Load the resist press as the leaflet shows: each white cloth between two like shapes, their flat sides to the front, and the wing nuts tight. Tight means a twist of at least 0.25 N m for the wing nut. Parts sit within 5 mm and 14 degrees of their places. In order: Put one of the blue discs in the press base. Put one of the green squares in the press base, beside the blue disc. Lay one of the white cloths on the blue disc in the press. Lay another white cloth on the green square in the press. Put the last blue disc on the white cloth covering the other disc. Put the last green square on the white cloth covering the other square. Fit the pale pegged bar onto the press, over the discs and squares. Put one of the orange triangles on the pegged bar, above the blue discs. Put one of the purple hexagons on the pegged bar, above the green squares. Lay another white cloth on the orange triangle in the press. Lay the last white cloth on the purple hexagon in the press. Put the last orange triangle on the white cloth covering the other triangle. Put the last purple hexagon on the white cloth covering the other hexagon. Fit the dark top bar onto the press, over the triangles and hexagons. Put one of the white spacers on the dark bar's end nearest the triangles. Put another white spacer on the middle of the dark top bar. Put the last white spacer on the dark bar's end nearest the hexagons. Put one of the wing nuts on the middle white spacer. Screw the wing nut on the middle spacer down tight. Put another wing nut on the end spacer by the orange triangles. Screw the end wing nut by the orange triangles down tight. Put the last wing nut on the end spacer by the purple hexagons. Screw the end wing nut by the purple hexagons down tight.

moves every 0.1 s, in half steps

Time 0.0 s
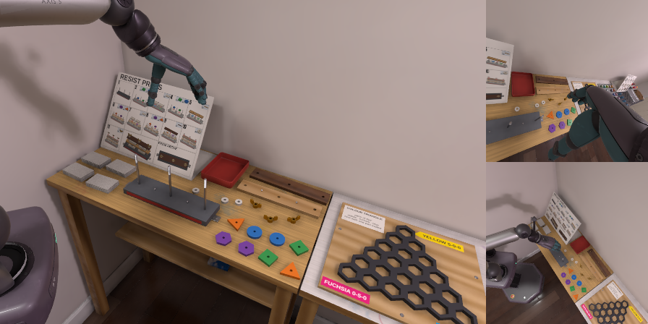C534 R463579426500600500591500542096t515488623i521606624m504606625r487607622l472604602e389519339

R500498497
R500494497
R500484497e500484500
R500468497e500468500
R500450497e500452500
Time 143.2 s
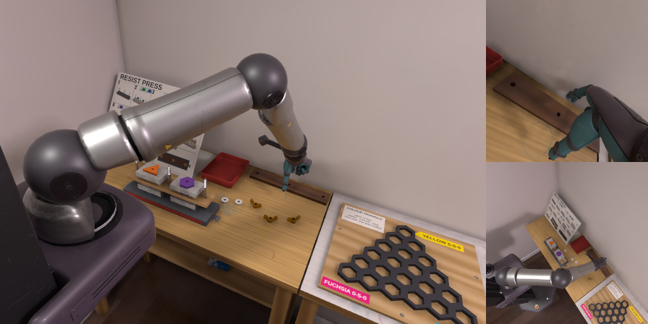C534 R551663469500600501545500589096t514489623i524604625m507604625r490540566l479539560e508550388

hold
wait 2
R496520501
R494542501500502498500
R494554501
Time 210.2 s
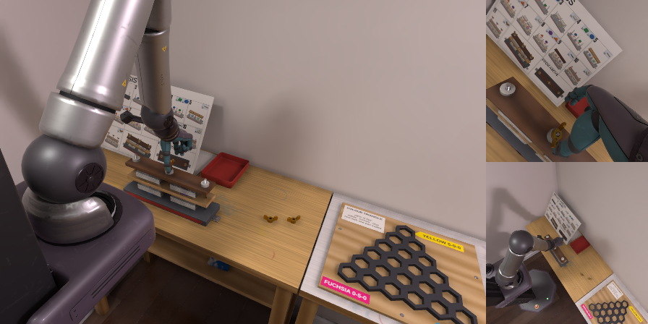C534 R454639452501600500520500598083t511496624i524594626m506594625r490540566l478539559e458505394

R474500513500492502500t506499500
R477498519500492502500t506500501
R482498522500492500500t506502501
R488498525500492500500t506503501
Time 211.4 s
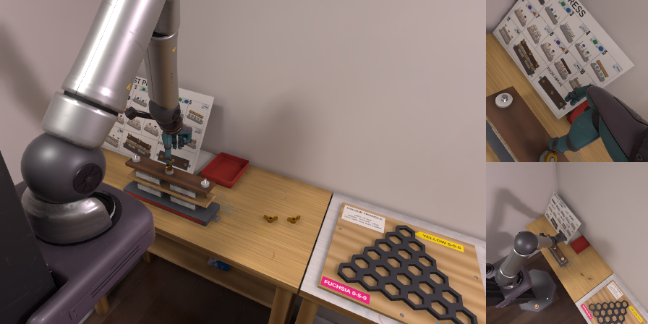C534 R454640461500600500507500600078t520502625i524594626m506594625r490540566l478539559e462508396

R526498489500492500500t494503500
R523498483500492500500t493501500
hold
R510500488t494497499
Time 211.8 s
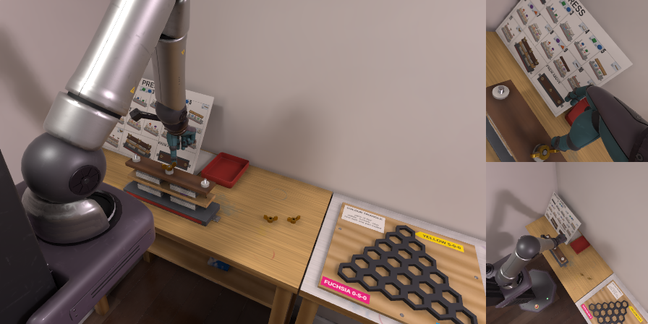C534 R456639459500600500503500600074t516505625i524594626m506594625r490540566l478539559e467508394

Rt495496499
Rt496495499
Rt497494499
Rt498494499
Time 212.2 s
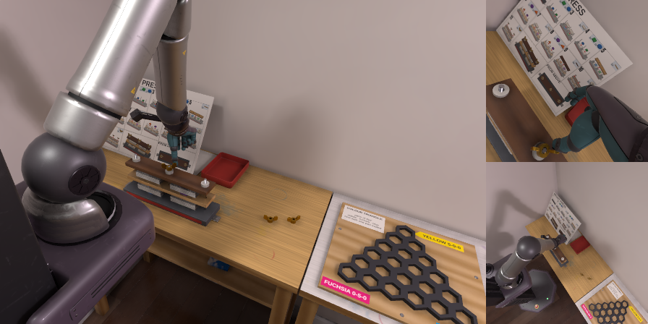C534 R457640459500600500503500600077t513502625i524594626m506594625r490540566l478539559e467509393

Rt498494499
R504498491502496500500t499494499
R505498483500494500500
R503500475500492500500t499495499
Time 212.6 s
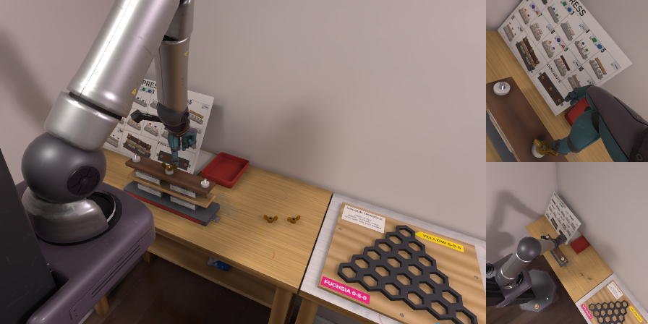C534 R457640458500600500501500600079t514500624i524594626m506594625r490540566l478539559e469509393

R498500470500492500500t499495499
R492500469500490500500
R488500472500490500500t500495499
R481500475500490500500t501495499
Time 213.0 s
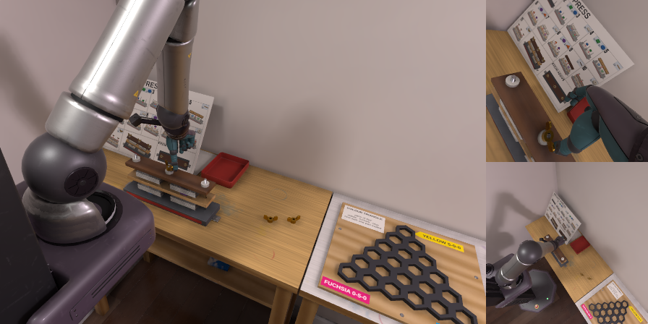C534 R457640454500600500497500600080t512499624i524594626m506594625r490540566l478539559e471508390

R477500478500492500500t502496499
R473498485500492500500t503497500
R469498490500492502500t504498500
R469498498500492502500
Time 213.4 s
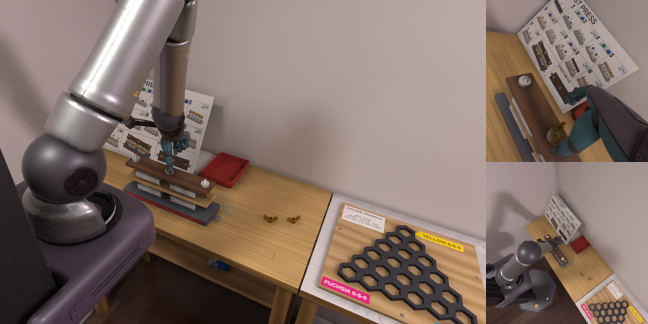C534 R452640452500600500491500600083t512496624i524594626m506594625r490540566l478539559e471508389

R470500504500492500500t505500500
R471500510500492500500
R474500515500492500500t505502501
R479498520500492500500t505502501
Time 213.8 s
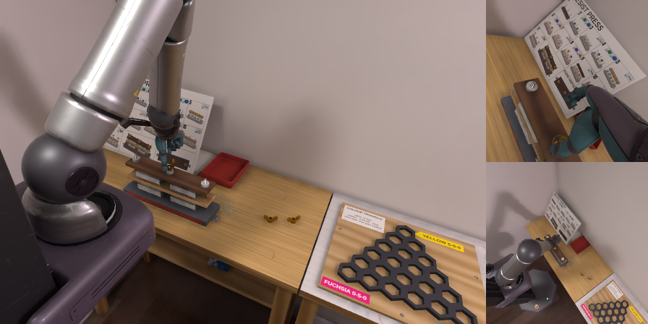C534 R448640453500600500487500599084t514495623i524594626m506594625r490540566l478539559e470509391

R486498523500492500500t505504501
R493498526502492500500
R499498527502494500500t503507501
R505498526502492500500t501507501
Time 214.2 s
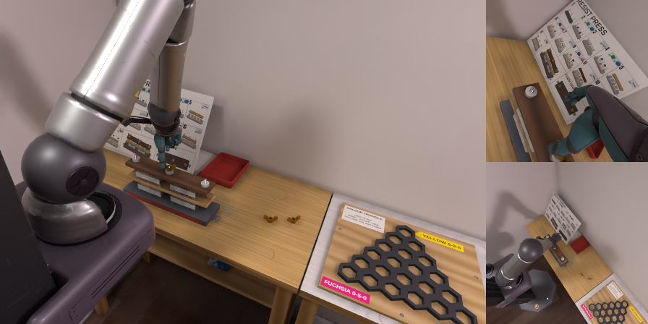C534 R447640457500600500483500599084t518495624i524594626m506594625r490540566l478539559e470510393

R512498522502492500500t500508501
R518498517502492500500t498508501
R523498512500492500500t497507501
R526498507500492500500t495506501
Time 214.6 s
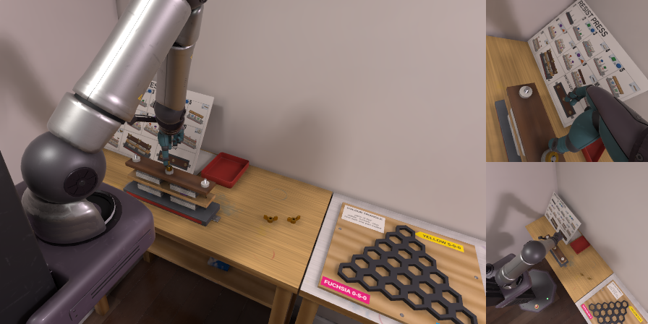C534 R448640460500600500479500598079t520500625i524594626m506594625r490540566l478539559e474512393

R527498501500492500500t494504501
R527498495502492500500t493502500
R526498487502490500500t493500500
R521498482502490500500t494498499
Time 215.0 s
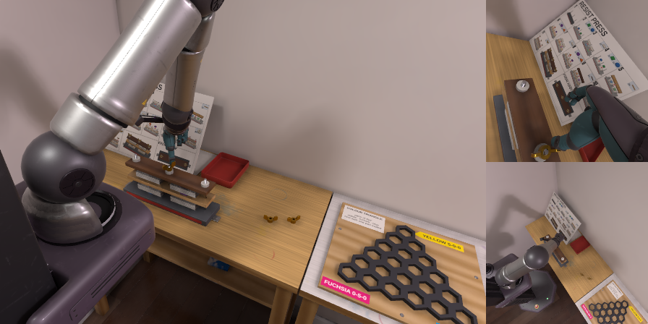C534 R452640460500600500475500597074t517505625i524594626m506594625r490540566l478539559e479513390

R518498476500490500500t495496499
R511500471500492500500t496494499
R504500469500492500500t497493499
R498500468500492500500t498492499
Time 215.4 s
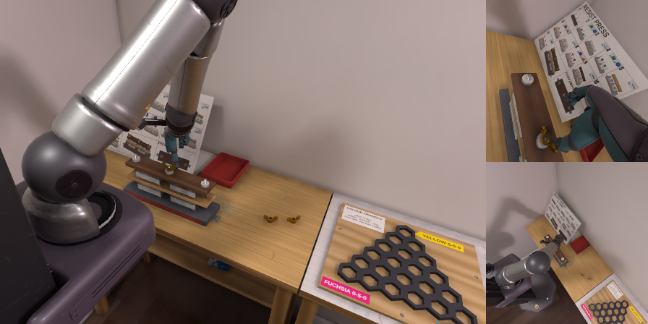C534 R453640456500600500470500595075t512504625i524594626m506594625r490540566l478539559e484514386

R492500469500490500500t500492499
R484500472500490500500t501492499
R479500476500492500500t503494499
R474500481500492500500
